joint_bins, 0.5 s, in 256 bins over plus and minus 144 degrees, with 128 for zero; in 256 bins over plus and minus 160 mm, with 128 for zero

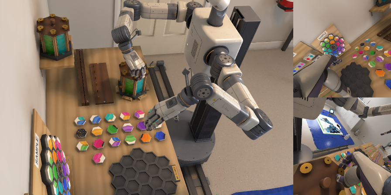R joints 88 12 -78 86 117 -78 -52, 440 97 164, -1 0 -100, -58 81 1, 21, tips 17 29 124, 23 65 124, 6 66 124, -10 40 65, -21 39 58. L joints 88 93 -52 105 92 -89 13, 429 498 308, 0 0 -100, -100 0 0, 96, tips 15 12 123, 21 -106 124, 4 -106 125, -13 -107 122, -28 -104 102. Torso joints 624. Base. Camera 723 1140 1197, -22 -64 -74, -97 21 11

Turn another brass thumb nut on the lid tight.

128 128 128 128 128 128 128 6 132 157 118 127 113 124 127 114 122 128 128 125 129 128 125 128 128 128 128 128 128 128 255 128 128 128 128 128 128 128 128 128 128 128 128 128 128 128 128 128 128 128
